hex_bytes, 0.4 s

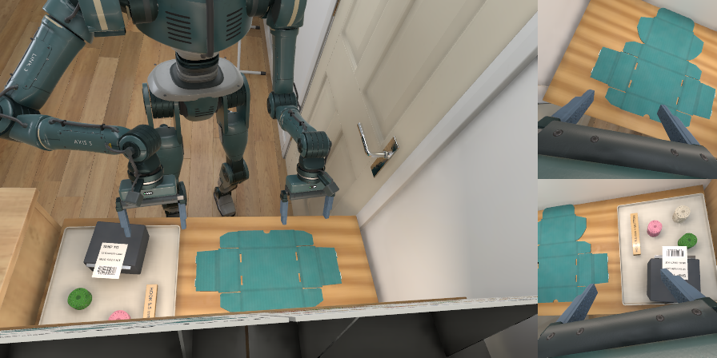R -148 702 302, 11 88 -45, -97 0 -23, 110. L 220 739 375, 11 88 -46, -98 1 -22, 110. Base. Camera 875, 14 83 54, 99 -16 0

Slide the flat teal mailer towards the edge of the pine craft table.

800800800800800800000800800800800800800000A2D6B0810
